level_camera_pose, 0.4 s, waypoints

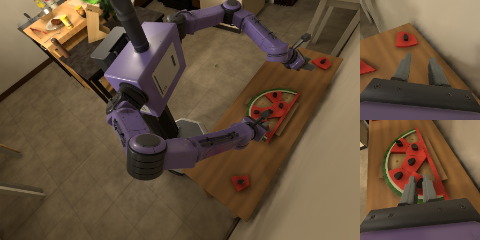R 208 706 366, 61 60 52, 65 0 -76, 17. L 466 686 639, 82 57 9, 11 0 -99, 39. Base. Camera 773, -18 84 51, 98 21 0
R552676342561560552565500424017 L617671410582557509511500401039 B500500500

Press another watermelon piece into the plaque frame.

R552679342558560556569500428000 L638676424582556511514499401039
